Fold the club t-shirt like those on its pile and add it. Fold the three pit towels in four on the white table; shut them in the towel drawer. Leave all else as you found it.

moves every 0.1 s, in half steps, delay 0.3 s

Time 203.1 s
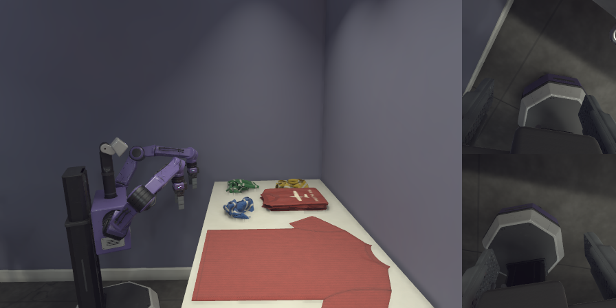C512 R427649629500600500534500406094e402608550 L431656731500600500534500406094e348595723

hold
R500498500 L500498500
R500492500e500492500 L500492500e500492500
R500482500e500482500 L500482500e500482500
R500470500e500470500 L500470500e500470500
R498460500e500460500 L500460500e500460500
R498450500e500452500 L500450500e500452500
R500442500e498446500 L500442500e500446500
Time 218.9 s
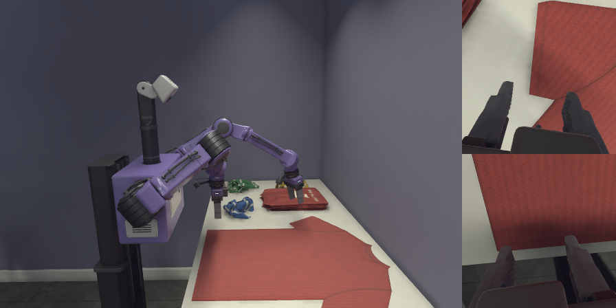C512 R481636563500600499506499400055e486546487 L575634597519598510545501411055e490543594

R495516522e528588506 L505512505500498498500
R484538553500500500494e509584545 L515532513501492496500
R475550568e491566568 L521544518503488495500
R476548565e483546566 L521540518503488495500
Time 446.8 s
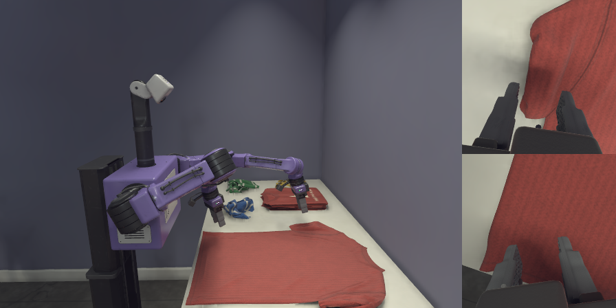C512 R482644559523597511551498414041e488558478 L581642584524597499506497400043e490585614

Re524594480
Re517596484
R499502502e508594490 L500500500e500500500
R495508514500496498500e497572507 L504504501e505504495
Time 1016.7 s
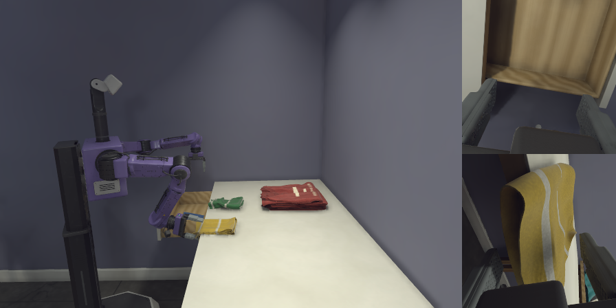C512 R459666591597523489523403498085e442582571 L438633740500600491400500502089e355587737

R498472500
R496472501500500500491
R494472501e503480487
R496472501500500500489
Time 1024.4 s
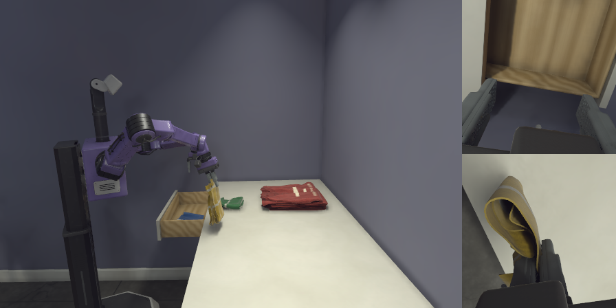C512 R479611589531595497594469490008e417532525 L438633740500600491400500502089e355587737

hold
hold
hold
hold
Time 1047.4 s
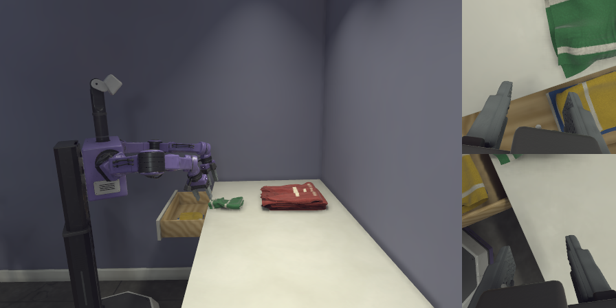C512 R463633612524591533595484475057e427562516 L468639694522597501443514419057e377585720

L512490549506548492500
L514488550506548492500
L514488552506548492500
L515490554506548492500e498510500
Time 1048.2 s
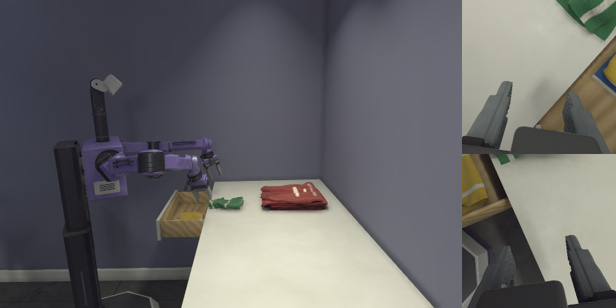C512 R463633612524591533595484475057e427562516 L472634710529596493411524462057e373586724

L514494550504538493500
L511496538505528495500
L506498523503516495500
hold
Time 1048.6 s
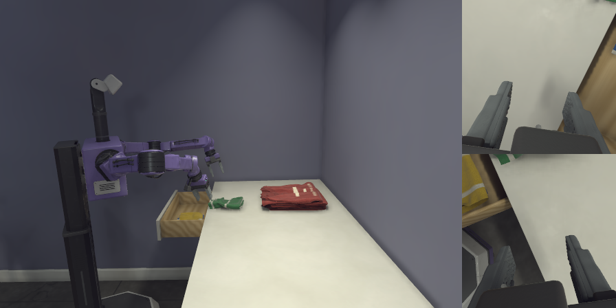C512 R463634612524591533595484475057e427562516 L475634719530595488405528485057e375586722

hold
L500500500500500500500
hold
hold
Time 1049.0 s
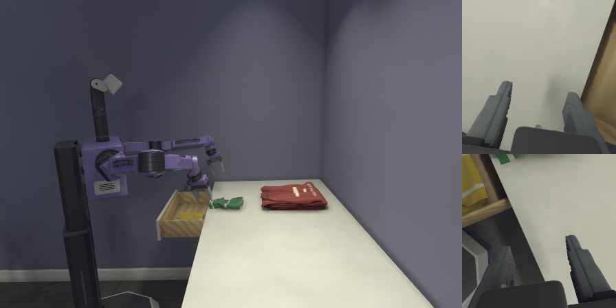C512 R463634612524591533595484475057e427562516 L476633724531594486405531497057e376586721

hold
L498500500
L496500501 B501500499
L492500502 B502500498
R501500498 L492500500 B504500498
R501500496 L487500499 B505500497
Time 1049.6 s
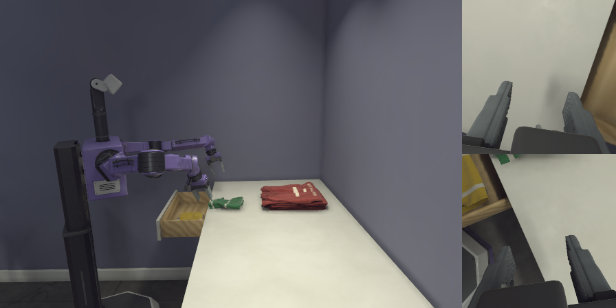C512 R463634612524591533595484475057e427562516 L476633724531594486405531497057e376586721

R501500496500502500500 L484500500 B506500496
R499500494 L480500501500498500500 B506500494
R499498494 L476500502 B508500494
R499498494 L472500503e471510525 B509500493
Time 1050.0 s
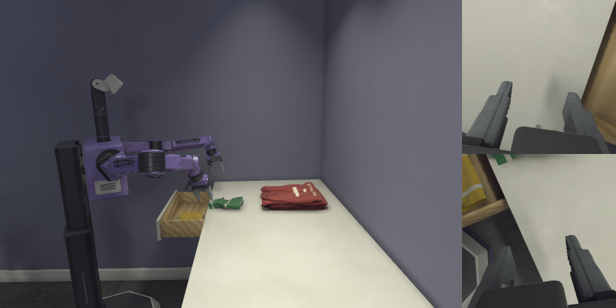C512 R464633611524591533595484474057e427562515 L477633724531594486405531498057e376586723

R501500496 L466500506500498500500e464514529 B510500493
L462500505500496500500 B510500492
R501500496500502500500 L458500506 B512500491
L454498507500496500500 B513500490
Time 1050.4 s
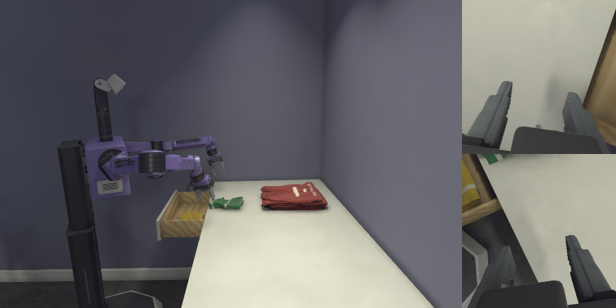C512 R466633609525591532595484472057e428562514 L478633723531594486405531499057e377587727

R501500496 L452500507499496502500 B513500490
L449502510499496502500 B514500490
R500500498 L445500511499496502500 B515500489
R500500498 L443500511500496500500 B515500489
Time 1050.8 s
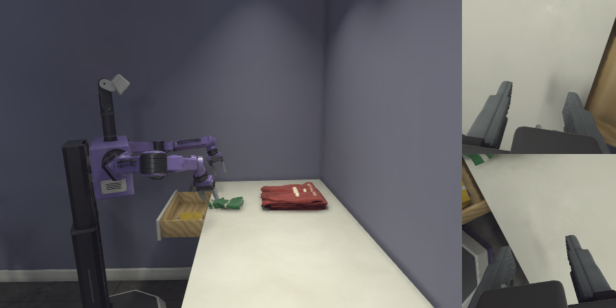C512 R472633607526591531593484468057e430563513 L479633722531594486405531499057e378588734

R500500498 L441500512500494500500e444504532 B515500488
L439500512500494500500 B516500488
R499498496 L437500513500494500500 B517500488
L438500515500494502500 B517500488
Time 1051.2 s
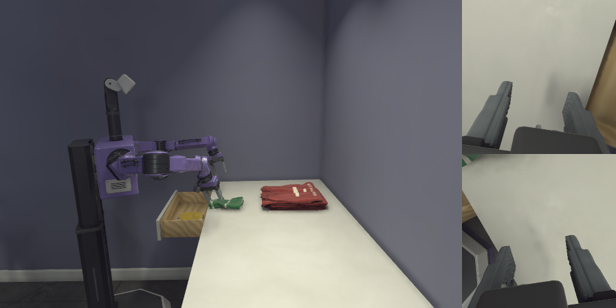C512 R477633605527591530593484466057e432563512 L479633722530594486405531500057e380588740

R500500498500502500500 L436500515 B517500487
L433500514499494502500 B517500487
R500500498 L433500514498494500500 B517500487
R500500498 L433500514498494500500 B517500487
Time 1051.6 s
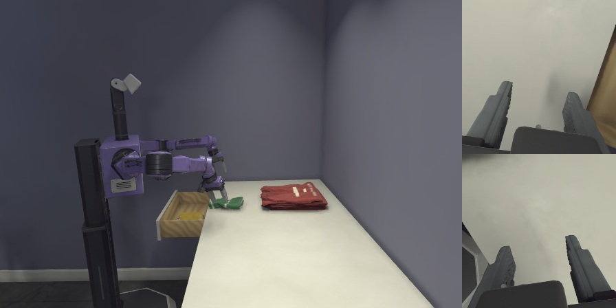C512 R484633601528591529591484462057e435563511 L480633721531594486405531500057e381588747

L434500516500494500500 B517500487
L434500516500494500500e434492518 B517500487
L434500516500494500500 B517500487
L436500517500494502500 B516500488
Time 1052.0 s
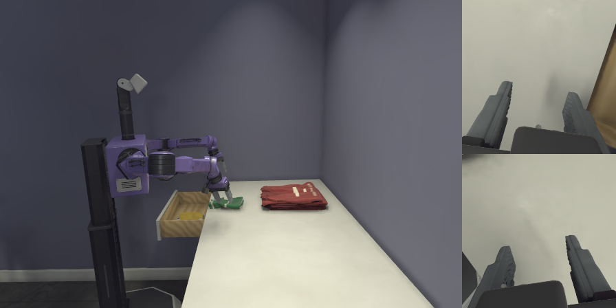C512 R490633598530591528589484458057e438563509 L480633721531594485405531500057e382586752

R500500502 L436500517500494502500 B516500488
L438500517500494502500 B515500489
R500500502 L440500516500494500500 B515500489
R500500502500498500500 L442500516498494500500 B514500490
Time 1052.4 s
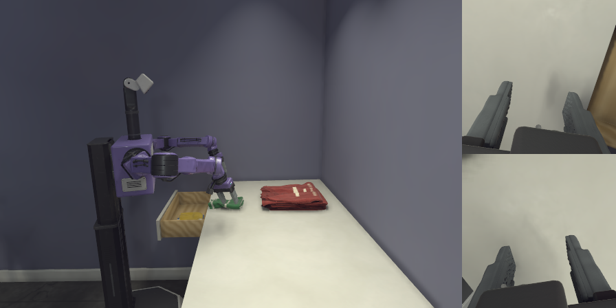C512 R496634595531591527588484454057e440563508 L480633721531594486405531500057e383584756

R500498502 L444500513498494500500 B513500490
R501498504 L447500513 B512500491
L449500512500496500500 B512500491
L454500513500496500500 B511500492
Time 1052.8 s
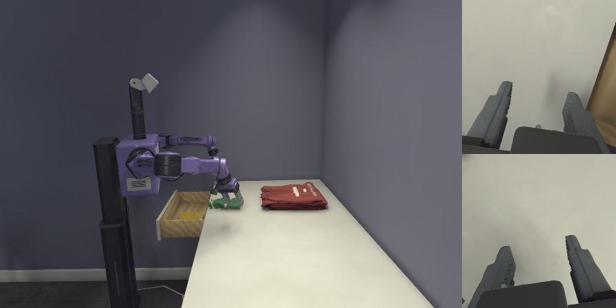C512 R502634592532591526586484452057e443563507 L479633722531594486405531500057e384581759

R501500504 L458500512500496502500 B510500493
L462500511500496502500 B509500494
R499500504 L463500511500496500500 B508500494
R501500504 L467500510500496500500 B507500495
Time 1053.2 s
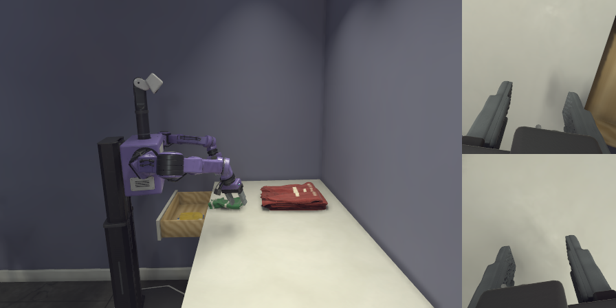C512 R505633590532591525585484450057e446563507 L479633722531594485405531500057e383577759

R501500504500498500500 L473500508500496500500 B506500496
R501500504 L477500508 B505500497
R501500504 L481500507 B503500497
R501500504 L485498506500498500500 B502500498
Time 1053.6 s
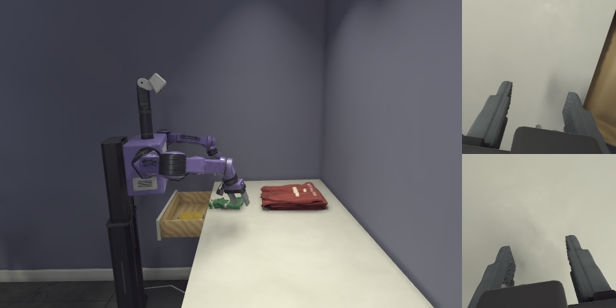C512 R509633589533591525584484449057e448563506 L478633723531594486405531499057e382574759

R499498504 L489498505
R499498506500498500500 L491498506500498500500
R501500506
hold
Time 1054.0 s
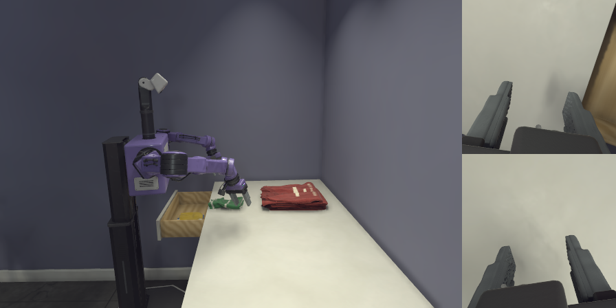C512 R511634588533591525584484448057e449562506 L477633723531594486405531499057e381573759

hold
hold
R499500502500498500500
R497498513498492500500
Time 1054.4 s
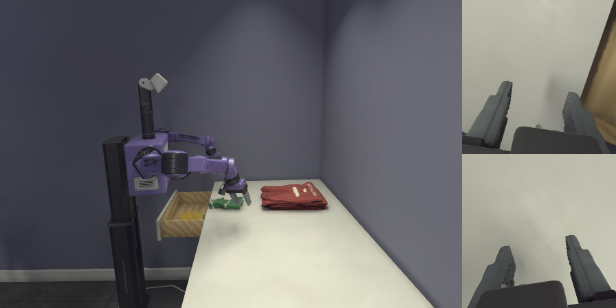C512 R511633589532591525585484449057e449562507 L476633724531594486405531498057e380572759

R492496527495482503500 L500500500500500502500
R488492544493472506500
R483492559489462507500 L500500502499500504500
R481492566489456507500 L501500504499500504500
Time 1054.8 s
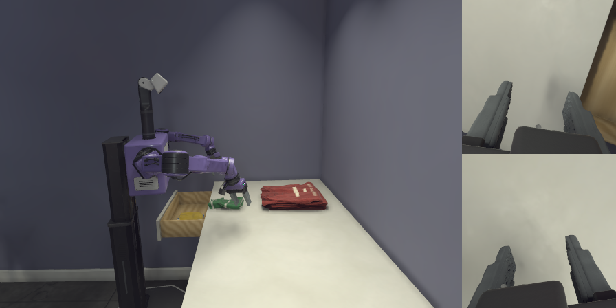C512 R510633590532592525586484451057e450562507 L476633724531594486405531498057e380572759

R478492571490454509500 L501500504499500506500
R475494570490454509500e546486555
R475494568488454509497e547492559 L500500502501502506500
R475496568489452507500
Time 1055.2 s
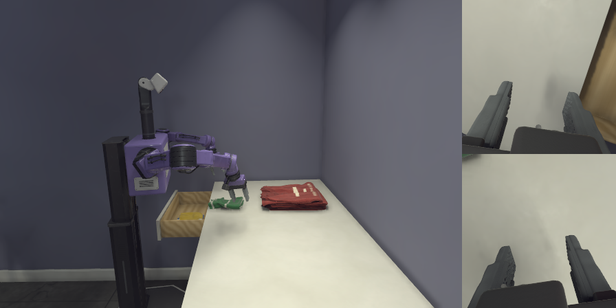C512 R508632600523594526595485472057e456558514 L476633724529595486404528498057e381573759

R475496568489452507500 L500500502501502504500
R475496568490452509500 L500500502499500504500
R475498566488454509500 L500500502499500506500
R474498564488454509500 L501500504
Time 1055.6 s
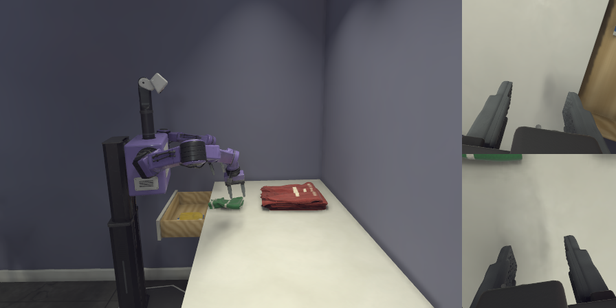C512 R504631611511597524599489499054e464556523 L476633725526596486403526499057e383573759

R474500564489454507500 L500500502501500506500
R472500564489454507500e531508571 L500500502
R472500564489454507500 L499500502499502504500
R468500571490452502500 L499500504499502504500
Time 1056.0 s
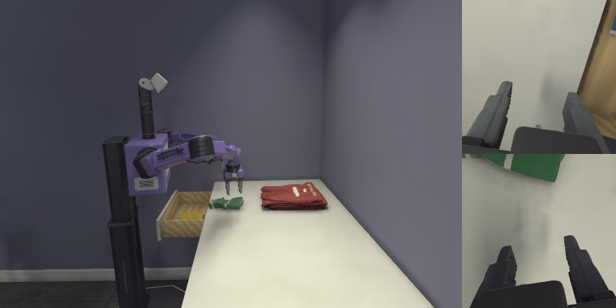C512 R500631622501598518596495527054e470554535 L476633725523596486403523499057e384574759

R464502581493452497500 L499498504497502507500
R459506588495452495500 L499498504497500507500
R456510593494452493500e514512593 L501498504497500507500
R454514593494452493500 L501498506499500506500
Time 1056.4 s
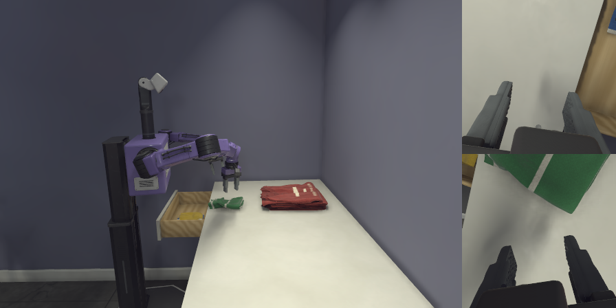C512 R495631632494599512587499549054e475555548 L476633725521597486402521499057e385574760

R452518592496452493500 L501496506499502506500
R453518589496452493500 L499496506499502506500
R454520585496452493500e495522592 L499496506497502507500
R461520577496452493500e493526582 L499496506497500507500
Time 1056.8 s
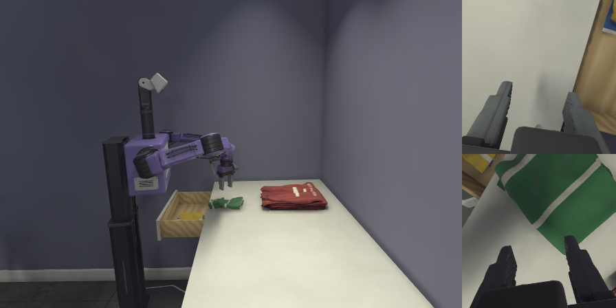C512 R487633649495600506567499574054e478556563 L476633726516597485401516499057e387575760

R465522570496454493500e490530578 L501496504497500507500
R473526568497454495500e486532579 L501496504497500507500
R476534572495452495500e480538581 L499494504496502509500
R479550575495452497500e476554588 L499494506496502509500
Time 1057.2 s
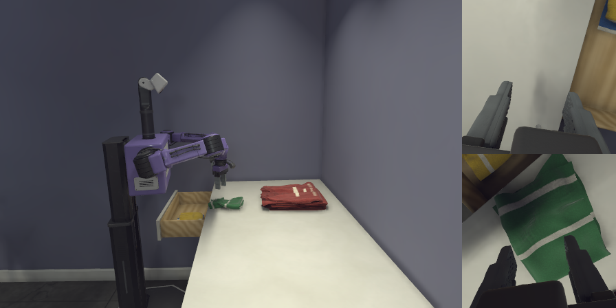C512 R481636661497600502547499588054e477560579 L476632727513598483401513500057e389575760

R481562574496454499500e471564585 L500492508495502512500
R487562557496462501500 L501494506496502509500
R491550533498472500500 L501496504497502507500
R497530513500484498500
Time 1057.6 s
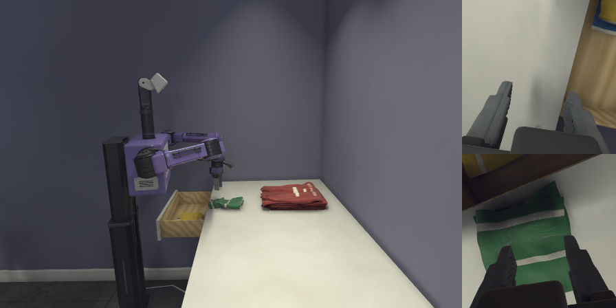C512 R476643675500600498518502598054e474566593 L476631728507598481400508501057e391576760

L500498498499500502500
hold
hold
hold
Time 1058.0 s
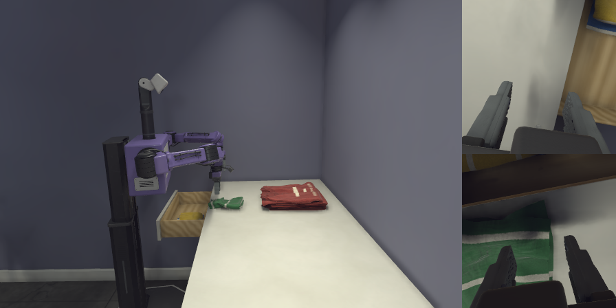C512 R475650681500600496503504600054e471574601 L476631729504598480400504501057e393577760

hold
hold
hold
R501498498
hold
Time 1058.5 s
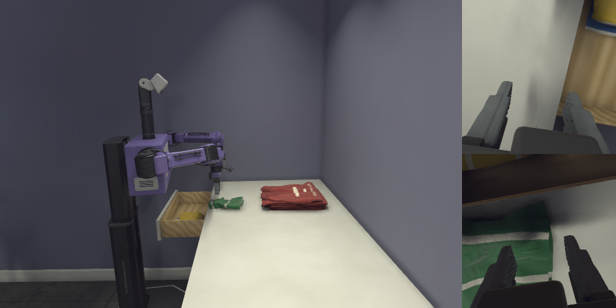C512 R475651681500600497502503600054e471574602 L476631729503598479400503501057e393577760

hold
R500500500
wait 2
R500510500
R498520499
R498536499
R496544499
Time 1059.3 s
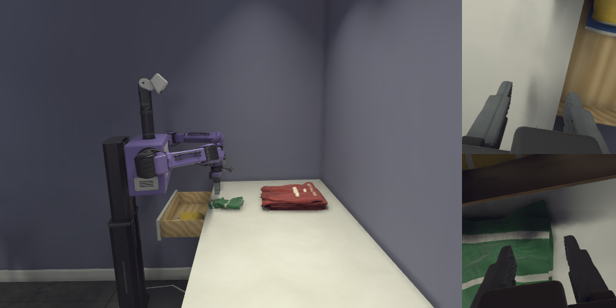C512 R475650681500600497502503600054e471574601 L476631729503598479400503501057e393577760

R496540499
R496532499
R498522500
R500518500
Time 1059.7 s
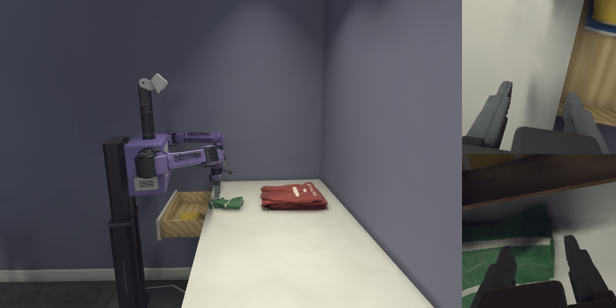C512 R475654681500600496502503600054e470577602 L476631729503598479400503501057e393577760

R500516500e499516502
R500516500
R500516500 L500500500
R500516498
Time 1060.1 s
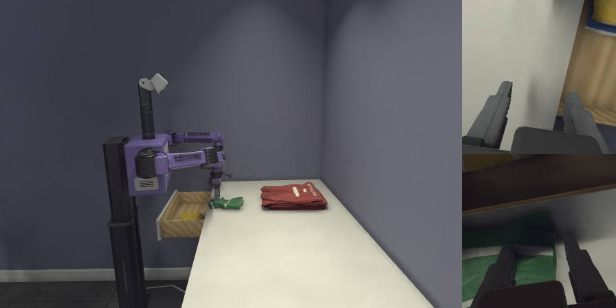C512 R474660681500600496502504600054e470579603 L476631729503598479400503501057e393577760

hold
hold
hold
R501504496500500502491
